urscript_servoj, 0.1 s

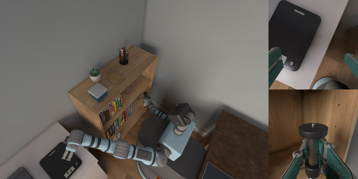R joints 1 8 95 -63 -37 -109, 504 -385 576, 82 -56 -11, -56 -83 0, 16. L joints 127 28 4 -15 -103 -8, 492 495 984, 38 15 -92, 42 -91 3, 120. Torso joints 27. Camera 76 495 1834, 35 -53 -77, -80 -60 5
servoj([0.0215, 0.1467, 1.6503, -1.0945, -0.6426, -1.8976]) # right
rq_move(221) # right
servoj([2.2244, 0.4857, 0.0678, -0.2596, -1.7967, -0.1326]) # left
rq_move(0) # left
set_torso([0.027])

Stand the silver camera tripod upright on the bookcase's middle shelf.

servoj([0.1745, 0.1606, 1.4538, -1.0444, -0.4953, -1.9208]) # right
rq_move(255) # right
servoj([2.2253, 0.4866, 0.0652, -0.2597, -1.7953, -0.1327]) # left
